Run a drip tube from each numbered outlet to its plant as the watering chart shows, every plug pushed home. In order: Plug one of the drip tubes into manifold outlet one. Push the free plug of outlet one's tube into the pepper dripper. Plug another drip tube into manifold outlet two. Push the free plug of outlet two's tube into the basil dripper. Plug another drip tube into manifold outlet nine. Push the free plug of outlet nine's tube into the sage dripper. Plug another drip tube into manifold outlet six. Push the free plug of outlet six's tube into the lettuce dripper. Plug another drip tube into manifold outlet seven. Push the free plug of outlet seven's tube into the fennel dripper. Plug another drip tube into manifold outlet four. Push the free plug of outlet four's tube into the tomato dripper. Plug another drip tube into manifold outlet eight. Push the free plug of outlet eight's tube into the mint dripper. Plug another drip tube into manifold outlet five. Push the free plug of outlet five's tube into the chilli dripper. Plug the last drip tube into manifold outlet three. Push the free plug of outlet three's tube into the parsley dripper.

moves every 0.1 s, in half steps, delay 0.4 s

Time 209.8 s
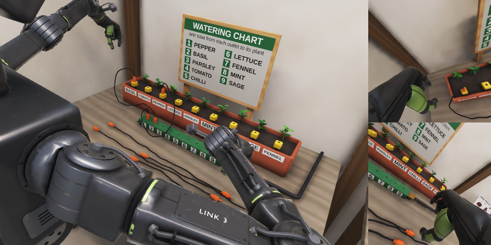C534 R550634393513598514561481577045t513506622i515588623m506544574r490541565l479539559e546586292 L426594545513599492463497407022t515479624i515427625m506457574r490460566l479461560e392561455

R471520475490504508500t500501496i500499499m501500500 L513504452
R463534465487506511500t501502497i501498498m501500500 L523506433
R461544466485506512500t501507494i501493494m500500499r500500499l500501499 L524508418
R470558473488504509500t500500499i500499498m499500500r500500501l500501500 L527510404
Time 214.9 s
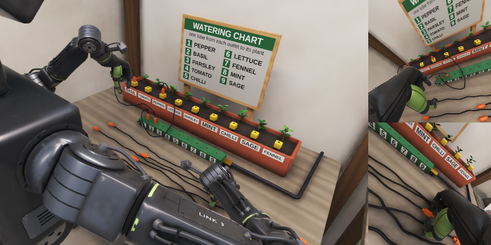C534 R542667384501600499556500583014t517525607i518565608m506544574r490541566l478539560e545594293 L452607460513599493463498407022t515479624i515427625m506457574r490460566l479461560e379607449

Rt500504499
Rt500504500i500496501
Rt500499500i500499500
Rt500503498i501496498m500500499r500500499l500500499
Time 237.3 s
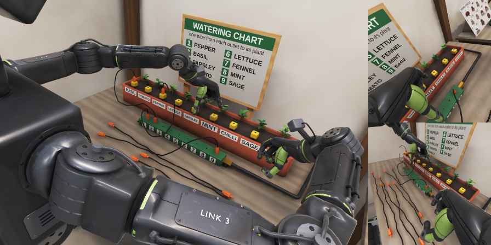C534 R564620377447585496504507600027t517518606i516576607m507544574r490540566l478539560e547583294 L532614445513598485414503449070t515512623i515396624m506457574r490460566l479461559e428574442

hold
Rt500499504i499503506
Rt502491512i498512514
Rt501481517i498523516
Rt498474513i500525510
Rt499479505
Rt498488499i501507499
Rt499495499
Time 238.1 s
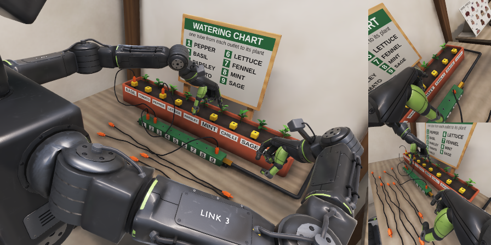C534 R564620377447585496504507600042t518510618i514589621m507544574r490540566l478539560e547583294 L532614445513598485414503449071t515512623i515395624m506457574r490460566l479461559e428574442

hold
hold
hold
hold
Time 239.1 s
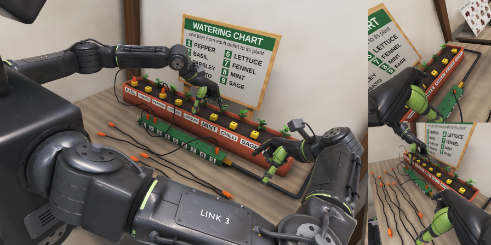C534 R564620377447585496504506600072t515488623i515606623m507544574r490540566l478539560e547583293 L531614445513598485414503449071t515512623i515395624m506457574r490460566l479461559e426574443

R436476546536492494500t500513500i500488500 L390506511502480506500t501490485i501513483
R436478546537494496500t500513500i500494500 L390508511502480506500t501492491i501508492
R435476547539494496500t500511500i500495500 L391510512502480506500t500496497i500503499m500500499r500500499e421496518
R435476547538494494500t500501500i500497500 L391510512503480507500t500498498i500503498m500499500r499500500e417490513
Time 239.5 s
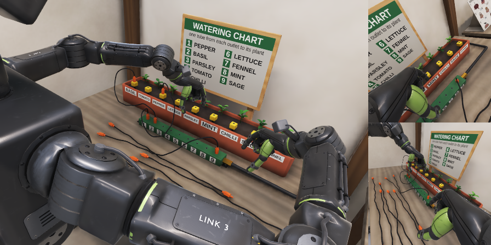C534 R553616386451586513500484599046t515503624i515585625m507544574r490540566l478539560e545584289 L512615448512599488421502439043t515493620i515413622m506457574r490460566l479461559e409573452

R435478549538494494500t500504500i501491499m500500499r500500498l501500498e501522513 L390512511503480507500t500499500i500502498
R435480547536492494500i500498500m500500501r500501500l501500500 L392524510501480508500t500494499i501506497m500500497r500499498l500499498
R438474546536494494500r500500501 L397528512500482506500t500499499i500500499m500501500r501500500l501500500
R444482543533494496500t500504500i500498500m500500501r500500501 L397540512502482506500m500500501r500500501
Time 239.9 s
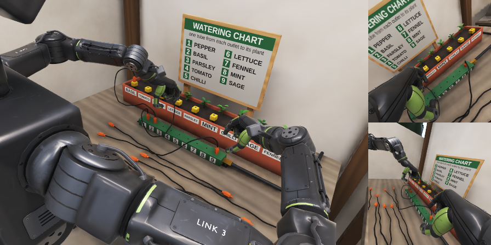C534 R539611398453581535493457590027t515518624i515575625m507544574r490540566l478539560e545587288 L489617450511599492431502428029t516483609i516422611m506457574r490460566l479461559e390572456

R452482536529494497500t500501500i500501500 L397540512502480506500m500500502l500500501
R466488524521496498500 L399540510502480506500
R481494512510498498500e494528513 L399540510502480506500
R493496503504500499500 L399540510503480507500
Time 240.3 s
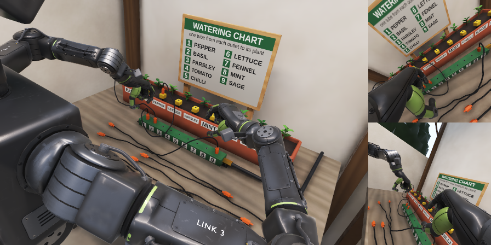C534 R526606409455571554486435575023t515520624i515572625m507544574r490540566l479539560e545594293 L466623453508600495442501419023t516480607i516426608m506457573r490460565l479461559e372574456

L402542508503482507500
L411546509502482506500
L426550508501484504500
L450562504501490504500e470512484
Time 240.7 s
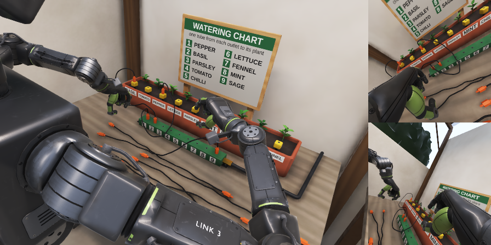C534 R520604414454565561483426566022t515521624i515572625m507544574r490540566l479539560e544600296 L444632455504600498455500411026t516482607i516425608m506456574r490460566l478461559e354578451

L473568502e493514494
L489558500
L497542499
L499522498
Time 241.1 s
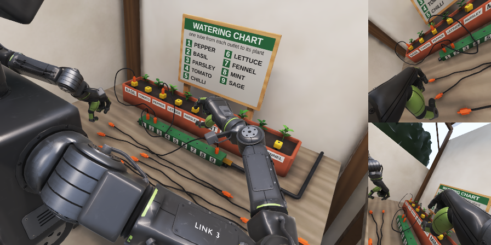C534 R520604414455565561483426565022t515521624i515572625m507544574r490540566l479539560e544600296 L426643457501600500467500406026t516482607i516425608m506456574r490460566l478461559e342581446

L499508498
hold
hold
L499498498
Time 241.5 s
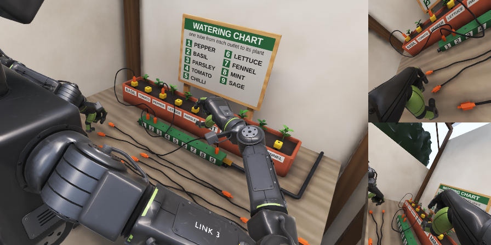C534 R520604414454565561483426566022t515521624i515572625m507544574r490540566l479539560e544600296 L424655458500600500467500405026t516482607i516425608m506456574r490460566l478461559e343584446

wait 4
L501500497
hold
hold
L499500498
hold
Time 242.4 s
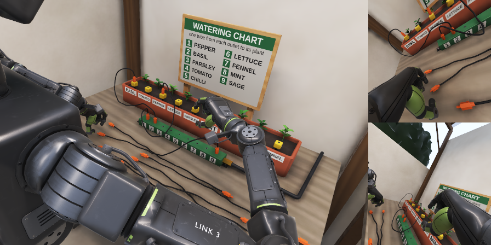C534 R520604414454565561483426566022t515521624i515572625m507544574r490540566l479539560e544600296 L424655458500600500467500405026t516482607i516425608m506456574r490460566l478461559e343585446

hold
Re494518502
Re487538505
Re482548509
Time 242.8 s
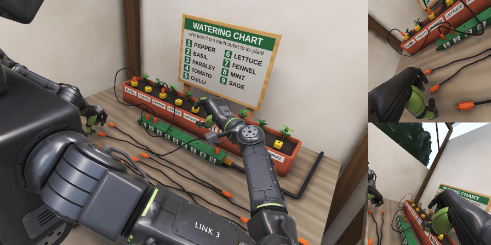C534 R520604414454565561483426566022t515521624i515572625m507544574r490540566l479539560e544600296 L424656457500600500467500405026t516482607i516425608m506456574r490460566l478461559e344585446

R499498496e479550512
Re476552516
Re472556522
Re468558528
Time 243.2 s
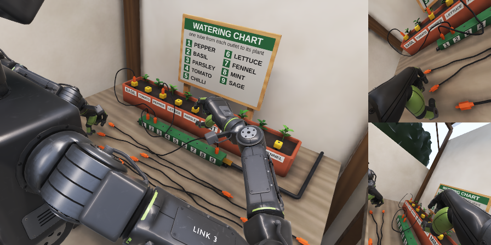C534 R520604414454565561483426565022t515521624i515572625m507544574r490540566l479539560e541606297 L424656457500600500467500405026t516482607i516425608m506456574r490460566l478461559e344585446

Re466558533
Re461558539
Re458554542
R499498498
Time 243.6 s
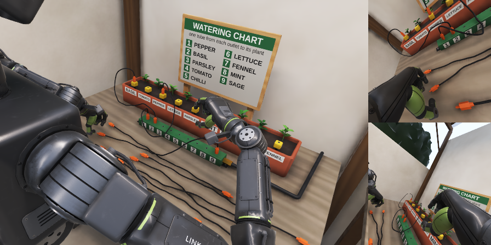C534 R520604414454565561483426566022t515521624i515572625m507544574r490540566l479539560e535618302 L424656457500600500467500405026t516482607i516425608m506456574r490460566l478461559e344585446

Re489510511
hold
hold
hold
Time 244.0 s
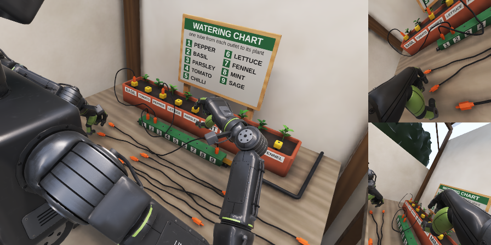C534 R520604414454565561483426566022t515521624i515572625m507544574r490540566l479539560e528629309 L424656458500600500467500405026t516482607i516425608m506456574r490460566l478461559e344585446

L500508506t501495500i501505500
L499518513
L498528516i501505500
L498534518i500505500
